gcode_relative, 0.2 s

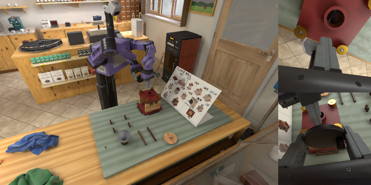R 419 -110 233, 73 -46 -50, -54 -84 0, 70. L 501 -139 199, 0 0 -100, -30 -95 0, 0. Base. Camera 948 -948 816, -44 68 -59, 84 54 -1

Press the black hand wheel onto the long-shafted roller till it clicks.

T1 G91 G1 X0.0 Y0.0 Z0.0 A0.0 B0.0 C0.0 S60.1
T2 G91 G1 X0.0 Y0.0 Z0.0 A0.0 B0.0 C0.0 S0.5
